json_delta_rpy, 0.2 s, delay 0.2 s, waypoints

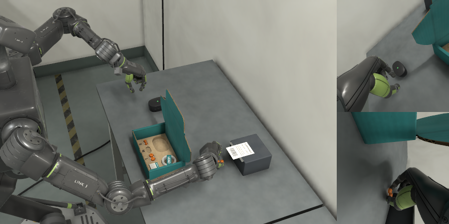R 680 -192 14, 68 9 -73, -7 100 6, 9, tips 14 30 125, 15 64 126, 6 44 74, -10 40 66, -21 39 60. L 467 174 134, -1 0 -100, -100 -2 1, 9, tips 15 -30 125, 15 -64 126, 6 -44 74, -10 -40 66, -21 -39 60. Base. Camera 194 -1085 1165, 23 71 -67, 95 -31 0

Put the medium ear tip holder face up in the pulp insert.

{"right": {"position": {"x": 0.1, "y": 0.1, "z": -0.4}, "rotation": {"roll": 0.0, "pitch": 0.1, "yaw": 0.0}, "grip": 0.00, "thumb": {"thumb_x": 1.2, "thumb_y": 6.9, "thumb_z": 0.0}, "index": {"index_x": 1.1, "index_y": -5.9, "index_z": 0.0}, "middle": {"middle_x": 0.2, "middle_y": 0.4, "middle_z": -0.2}, "ring": {"ring_x": 0.3, "ring_y": 0.0, "ring_z": -0.6}, "little": {"little_x": 0.4, "little_y": 0.0, "little_z": 0.1}}, "left": {"position": {"x": -0.3, "y": 0.4, "z": -0.1}, "grip": 0.09, "thumb": {"thumb_x": 0.1, "thumb_y": 0.2, "thumb_z": 0.0}, "index": {"index_x": -0.1, "index_y": 0.9, "index_z": -0.2}, "middle": {"middle_x": 0.0, "middle_y": -0.1, "middle_z": 0.2}, "ring": {"ring_x": 0.0, "ring_y": 0.0, "ring_z": -0.3}, "little": {"little_x": 0.6, "little_y": 0.2, "little_z": -0.5}}, "base": {"forward": 0.2, "left": -0.4, "turn_left": 0.0}}
